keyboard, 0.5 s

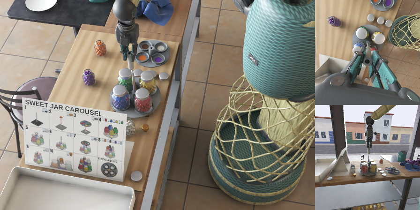R -145 1273 1211, 0 100 -1, 98 0 -21, 19. Base. Camera 2388, -2 80 60, 100 3 0

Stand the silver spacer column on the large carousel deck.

> f10 s3 x10
